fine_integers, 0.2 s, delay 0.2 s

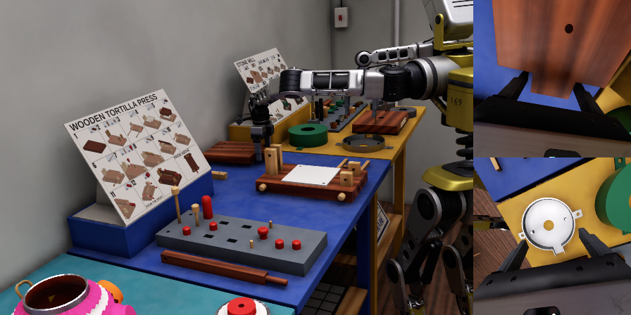R 455 103 133, -9 11 -99, 79 61 0, 100. L 487 500 29, 0 0 -100, 77 -63 0, 90. Base. Camera -1238 1037 643, 92 -23 -33, -27 -96 -9
45520,10278,13346,-13309,-27015,-958,10019,48673,50034,2858,-28378,-13456,36,8962,0,0,0

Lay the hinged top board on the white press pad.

45516,10276,13335,-13308,-27014,-953,10019,48659,50030,2856,-28444,-13482,-46,5506,0,-2,-4
